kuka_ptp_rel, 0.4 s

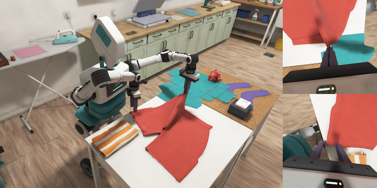R joints 137 5 -107 115 -48 65 35, 268 24 201, 0 -1 -100, 84 -54 0, 52. L joints 114 41 -92 71 102 -109 -68, 526 300 296, 0 1 -100, -98 17 0, 3. Torso joints 202. Base. Camera 903 -832 1099, -45 67 -59, 82 58 3

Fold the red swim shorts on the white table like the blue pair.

R: PTP_REL {A1 -2.36, A2 -3.60, A3 -2.73, A4 0.75, A5 -3.54, A6 -4.78, A7 2.76}
R: GRIP(49.3)
L: PTP_REL {A1 0.02, A2 0.03, A3 0.01, A4 0.08, A5 0.01, A6 -0.01, A7 0.05}
L: GRIP(0.0)
